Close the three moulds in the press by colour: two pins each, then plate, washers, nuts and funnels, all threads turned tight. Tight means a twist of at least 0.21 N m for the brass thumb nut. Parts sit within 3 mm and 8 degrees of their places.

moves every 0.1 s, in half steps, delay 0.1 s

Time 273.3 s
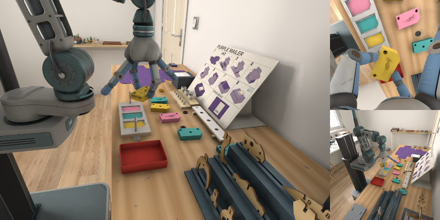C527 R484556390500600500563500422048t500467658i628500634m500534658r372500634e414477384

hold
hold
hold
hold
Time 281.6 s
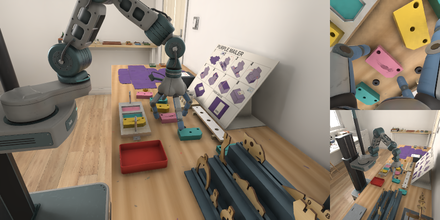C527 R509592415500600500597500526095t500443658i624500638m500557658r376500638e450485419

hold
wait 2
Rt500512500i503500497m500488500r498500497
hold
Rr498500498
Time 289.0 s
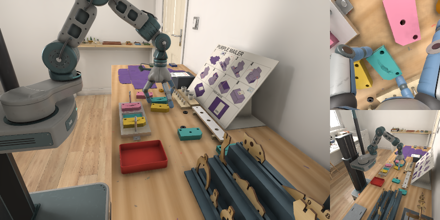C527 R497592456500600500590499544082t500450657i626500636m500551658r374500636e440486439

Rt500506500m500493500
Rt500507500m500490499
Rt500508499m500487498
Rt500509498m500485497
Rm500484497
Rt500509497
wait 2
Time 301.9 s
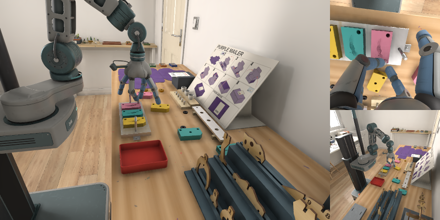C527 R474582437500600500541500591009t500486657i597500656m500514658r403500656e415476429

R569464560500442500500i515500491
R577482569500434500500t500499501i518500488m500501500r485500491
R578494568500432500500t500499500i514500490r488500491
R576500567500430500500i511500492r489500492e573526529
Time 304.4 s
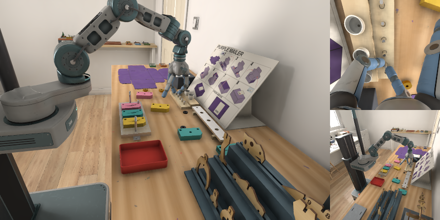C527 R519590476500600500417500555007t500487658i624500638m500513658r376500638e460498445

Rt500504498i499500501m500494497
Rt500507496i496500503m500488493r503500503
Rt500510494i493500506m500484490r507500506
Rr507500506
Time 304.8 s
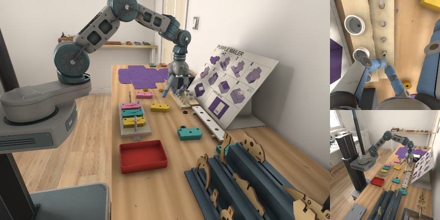C527 R519590476500600500417500555003t500489657i622500640m500511658r377500639e460498445

R498496498i493500505m500484491r507500506
R498474498i493500505r507500505
R493450495500498500500i493500505r507500505
R472430481500496500500i493500505r507500505
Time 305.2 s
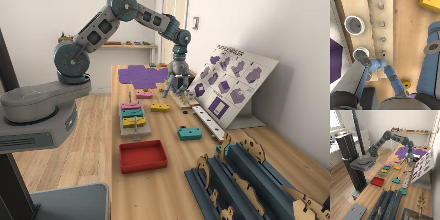C527 R519588476500600500417500555002t500490657i615500646m500511657r385500646e459497444

R446424462500492500500i493500505r507500505e434444476
R420438442500490500500i493500504r507500505
R401462430498490502500i493500504r504500502
R393484421498490502500i494500504r499500500
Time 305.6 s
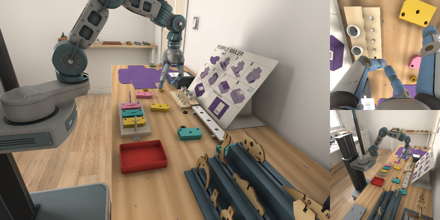C527 R509574469501600501414500551002t500490657i607500651m500511657r393500651e446486439

R389494420498488502500i493500503r496500498
R387498420498488502500
R389500422498488502500i499500500
R389504422498488500500i498500501e386490469
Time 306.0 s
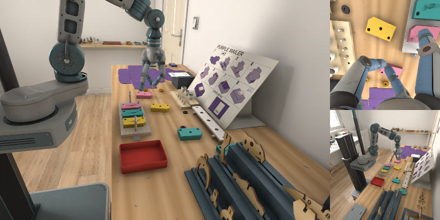C527 R486571452501600501410500544002t500490657i599500655m500511657r392500651e424476429

R391508421498490502500e385500475
R403520431498492502500e404508486
R424534443498492502500e431508503
R453542466e472500514
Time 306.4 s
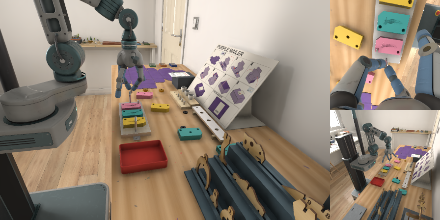C527 R464573437501600501407500537002t500490657i598500656m500511657r391500650e401476423

R479542486e507496515
R495528497e514496509
hold
hold
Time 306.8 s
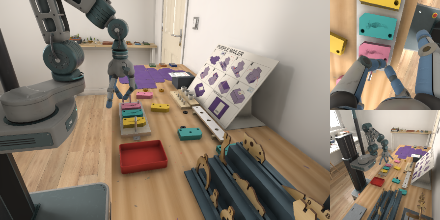C527 R458581432500600501406500535002t500490657i597500656m500511657r391500650e398476426

hold
hold
R500504498
R500508498
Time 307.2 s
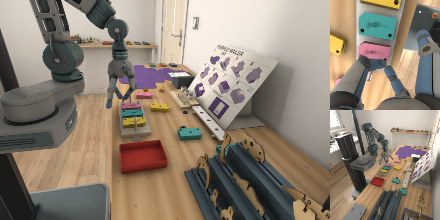C527 R458581432500600500406500535002t500490657i597500656m500511657r391500650e398476426

R500510500
R500510500e508496511
R500510500
R500510500
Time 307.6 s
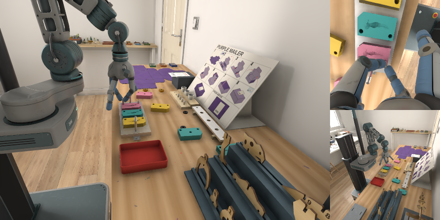C527 R458584432500600500406500535002t500490657i597500656m500511657r391500650e400476427

R502510500
R500510500
R498510500e506500509
R500510500
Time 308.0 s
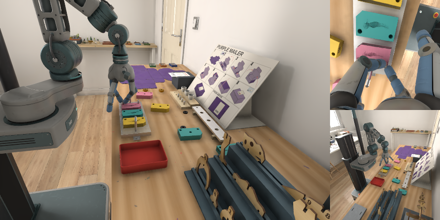C527 R458586432500600500406500535002t500490657i597500656m500511657r391500650e402475428

hold
hold
hold
hold
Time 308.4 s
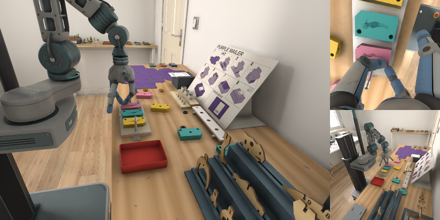C527 R458587432500600500406500535002t500490657i597500656m500511657r391500650e403475429

Rt500505498m500492496
R500498498t500501500m500501500
R500496500t500498500m500502500
R500492500t500496500m500504500
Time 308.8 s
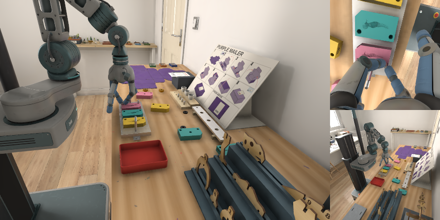C527 R458586432500600500406500535005t500489658i597500656m500513658r391500650e403475429

R500474500e480500510
R507454503t500498500
R532444520500504500500t500499500i512500493r493500495
R568448538500506500500t500499500i515500491r490500492
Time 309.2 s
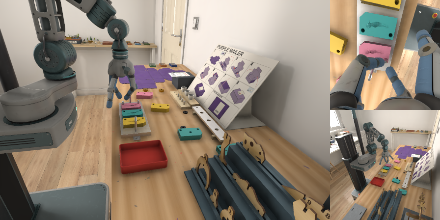C527 R459579433500600500407500536011t500486657i597500656m500516658r391500650e399475430

R594466553498508500500i515500491
R604484561500510500500t500499500i513500491r491500492
R610496564500512500500i510500493
R612500564502512500500i509500493r495500496
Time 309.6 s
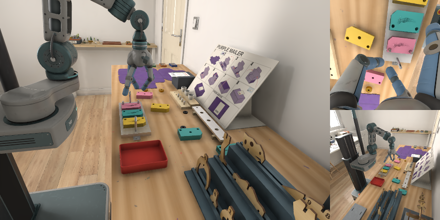C527 R478573444500600499409500542012t500484657i614500646m500516658r380500642e412476431

R610500564502512500500i506500495
R610502564502512498500i506500495
R612506564502512498500r499500499
R610510562502510498500
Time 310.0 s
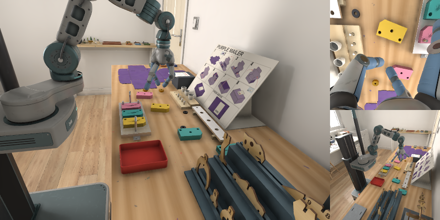C527 R501573458499600499413500550012t500484657i622500639m500516658r377500639e435482436

R596524553502508498500e589558528
R575536542502506498500e570560527
R546542528502504498500e544544518
R523544512
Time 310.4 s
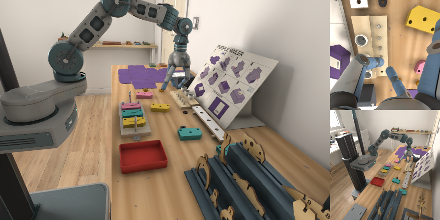C527 R519579468499600499416500554012t500484657i624500638m500516658r376500638e453495443

R506538501
R500532498502502500500
R500526500
R502522500
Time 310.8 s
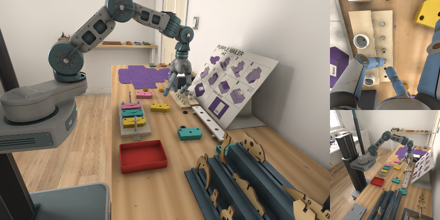C527 R521586469500600500417500555012t500484657i624500638m500516658r376500638e457498444

R500518498
R500512498
R500506500
hold
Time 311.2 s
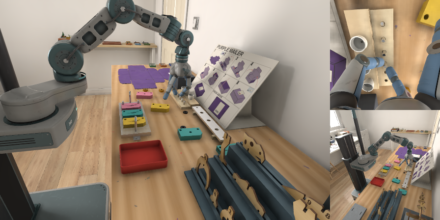C527 R521590469500600500417500556012t500484657i624500638m500516658r376500638e458500444

hold
hold
Rt500505500m500495500
hold
Rt500505500m500495500
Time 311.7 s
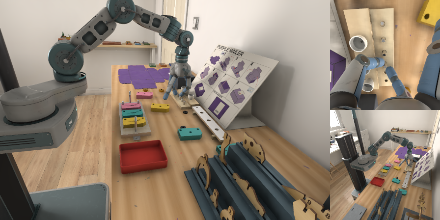C527 R521590469500600500417500556009t500486658i624500638m500514658r376500638e458500444

Rt500503500
Rt500504498i498500501m500494497r501500500
Rt500507496i494500505m500488493r504500503
Rt500510494i493500506m500484490r507500506
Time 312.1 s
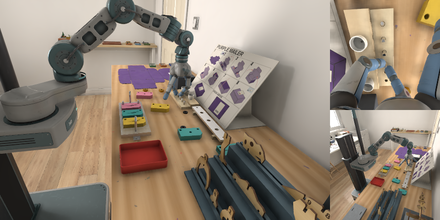C527 R521590469500600500417500556004t500489658i623500638m500512658r377500639e458500444

Ri493500505r507500505
Ri493500505r507500505
Ri493500505m500485492r507500505
R498488498i493500505r507500505
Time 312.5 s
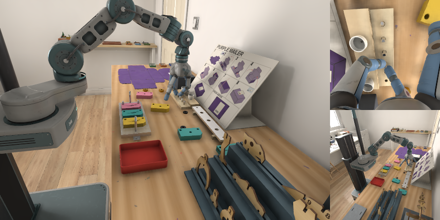C527 R521590469500600500417500556002t500490657i615500645m500511657r385500645e458500444

R495466495i494500504r507500505
R479450478i493500504r507500505
R455448448i493500504m500484491r507500504
R432458422r507500504
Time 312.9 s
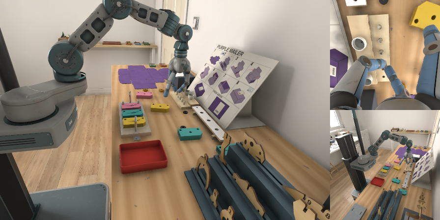C527 R518583466500600500417500556003t500490657i608500650m500511657r392500650e455496443

R419472408500502500500i496500503r508500504
R414484403i496500502
R411488401498502502500i496500503r505500503
R411488401498502502500i495500503
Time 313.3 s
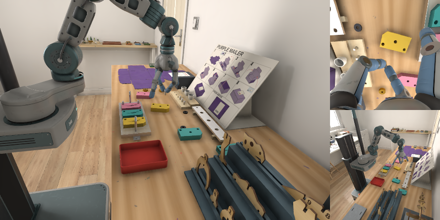C527 R499577444501600501418500557002t500490657i602500653m500511657r401500655e434481432

R413488401
R419494406498502502500
R427506416
R447520439
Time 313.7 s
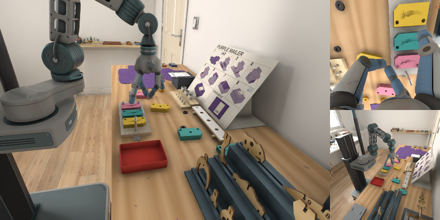C527 R482576425501600501418500558002t500490657i598500656m500511657r402500656e418476426

R471532467
R489532488e507506505
R497518496
hold
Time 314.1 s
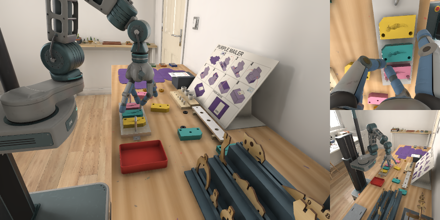C527 R478581420500600500418500558002t500490657i598500656m500511657r402500656e418476426

hold
hold
R500502500
R500506500
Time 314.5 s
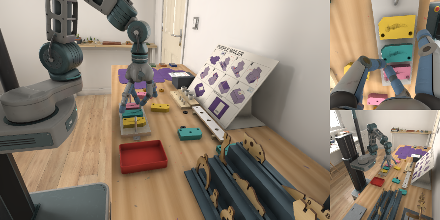C527 R478581420500600500418500558002t500490657i598500656m500511657r402500656e418477426

R500510500
R500510500
R500510498
R500510498
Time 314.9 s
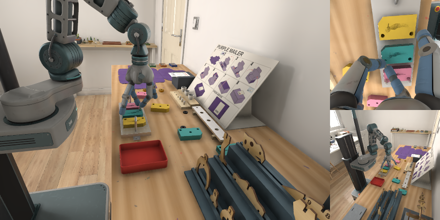C527 R478583420500600500418500558002t500490657i598500656m500511657r402500656e419477426

R500510500
R500510500
R500510500
R500510500
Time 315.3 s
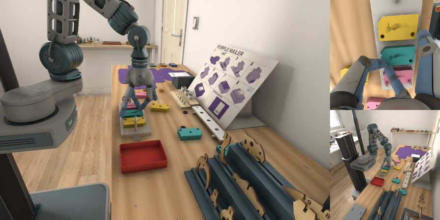C527 R478585420500600500418500558002t500490657i598500656m500511657r402500656e420477426

R500508500
hold
hold
Rt500507497i499500500m500488494
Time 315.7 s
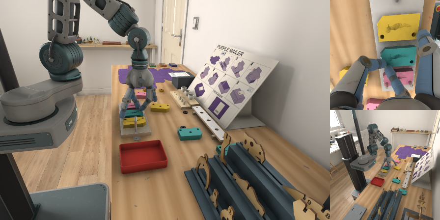C527 R478586420500600500418500558002t500490657i598500656m500511657r402500656e421477426

R500500500t500502499m500496498
R500498500t500499500i501500500m500501500
R502492500t500497500i501500500m500503500
R502474502t500497500m500504500
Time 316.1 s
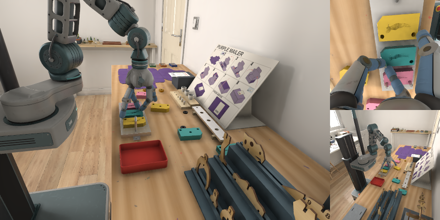C527 R478586420500600500418500558005t500488657i598500656m500513658r402500656e421477426

R507456507
R532456530t500498500i506500497r494500497
R562466555i514500492r485500491
R582482576500500500500i515500491r480500487
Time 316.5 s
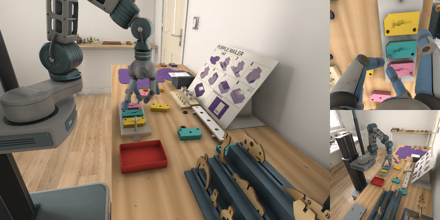C527 R483578424500600500418500558011t500485657i601500655m500516658r400500655e419477427

R589492582t500499500i514500491r481500487
R592498584i511500492
R592500584i510500492r492500493
R592500584r496500496
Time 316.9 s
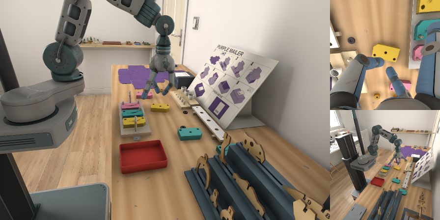C527 R501576442500600499418500558013t500484657i617500644m500516658r380500641e434481431

R589502582i505500495r497500497
R582512574i503500497
R569522560
R544530538e541540521
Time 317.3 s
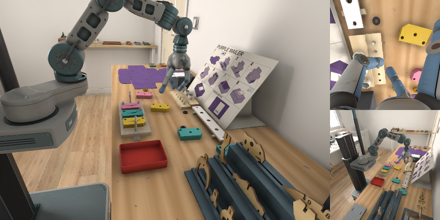C527 R520578459499600499418500558013t500484657i623500639m500516658r376500638e455493438

R521536516
R505534505
R502530500
R502526498
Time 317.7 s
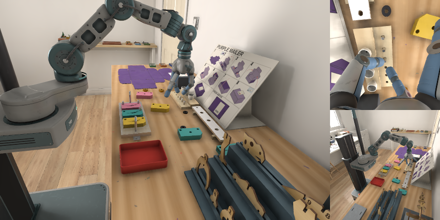C527 R523585462500600500418500558013t500484657i624500638m500516658r376500638e458497440

R500522498
R500518498
R500514500
R500508500
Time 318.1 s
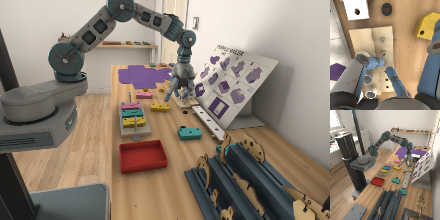C527 R523589462500600500418500558013t500484657i624500638m500516658r376500638e459498440

hold
hold
hold
Rt500505500m500495500
hold
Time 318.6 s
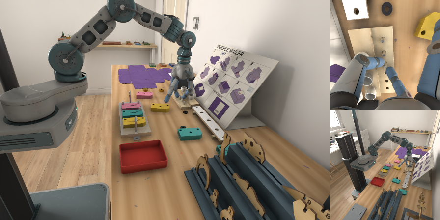C527 R523590462500600500418500558013t500484657i624500638m500516658r376500638e459498441

Rt500505500m500495500
Rt500503500m500494500
Rt500503498i499500501m500494497r501500501
Rt500507496i495500504m500489493r504500504
Rt500510494i493500506m500484490r507500506
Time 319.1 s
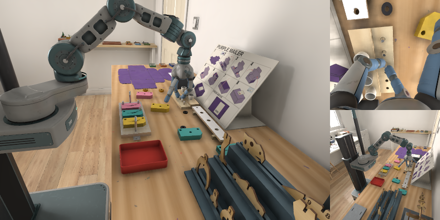C527 R523590462500600500418500558004t500488658i624500638m500512659r376500638e459498441

Rm500485491
Rt500510495i493500505r507500505
Ri493500505r507500505
R498488500i493500505r507500505
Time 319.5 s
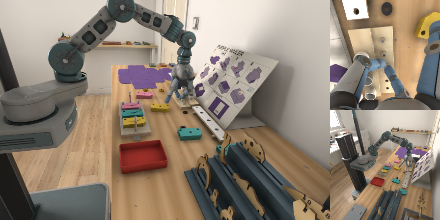C527 R523590462500600500418500558003t500489657i616500645m500511657r384500645e459498441

R496464499i493500505r507500505
R479448484500496500500i493500505m500485491r507500505
R450444461500492500500i493500504r507500504
R423454442500488500500i493500504r507500504
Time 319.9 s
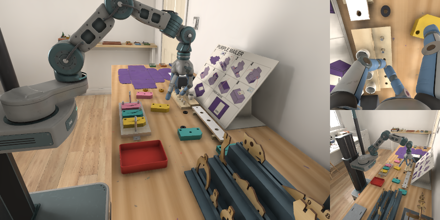C527 R521584461500600500418500557002t500490657i609500650m500511657r391500650e456495439

R405470431500486500500i493500504r507500504
R398484426500484502500i493500504r507500504e403452472
R395490423498482502500
R395492423498480502500
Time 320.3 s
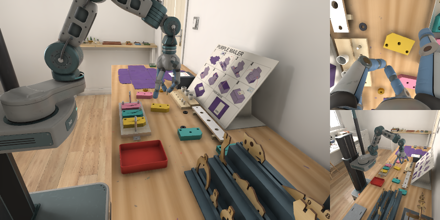C527 R500576445501600501412500547002t500490657i600500655m500511657r400500655e432481432

R395494423498482502500
R395494423498482502500
R393494423498482502500
R412498436498486502500
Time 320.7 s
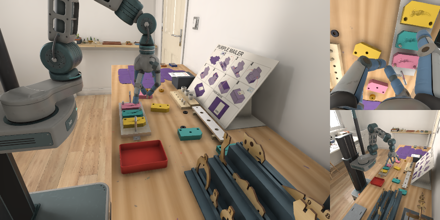C527 R481575431501600501407501537002t500490657i598500656m500511657r402500656e417476428

R443504456498492502500
R464508474498496502500
R473508479498496502500
R474504481
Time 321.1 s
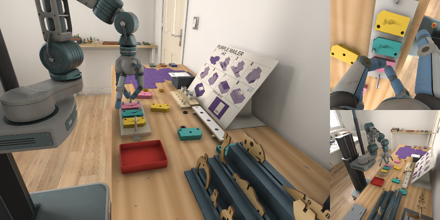C527 R468576421501600500405500530002t500490657i598500656m500511657r402500656e405475428

R476510480498496500500e477508484
R481524485e490508478
R492534489e512502488
R496522499500500502500e518498499
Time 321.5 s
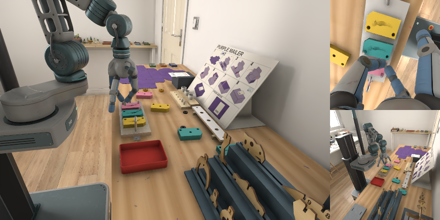C527 R463578417501600499404501527002t500490657i598500656m500511657r402500656e401476426

hold
hold
hold
hold
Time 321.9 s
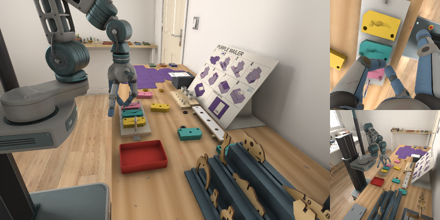C527 R462581416500600500404500527002t500490657i598500656m500511657r402500656e403476425

hold
hold
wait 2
R500500500500514500500
R500500500500532500500e504498509
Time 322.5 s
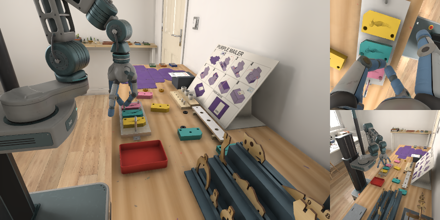C527 R462581417500600500404500528002t500490657i598500656m500511657r402500656e403476425

R500500500500552500500
R498500500500564500500e505496513
R500500498500568500500
R500500498500562500500
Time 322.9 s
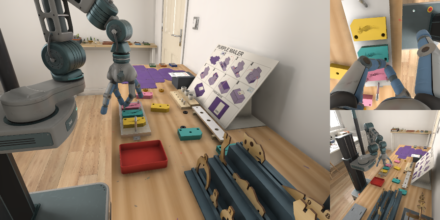C527 R462581417500600500422500563002t500490657i598500656m500511657r402500656e404475427

R502500498500548500500
R500500498500534500500
hold
R500500500500504500500
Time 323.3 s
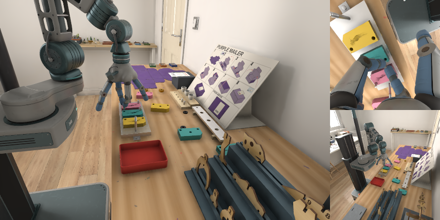C527 R462581416500600500446500584002t500490657i598500656m500511657r402500656e404475428

hold
R500500500500500500500
hold
R500504500
R500508498
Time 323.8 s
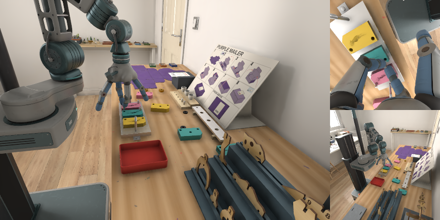C527 R462581416500600500447500585002t500490657i598500656m500511657r402500656e404475428

R500510498
R500510500
R500510500
R500510500
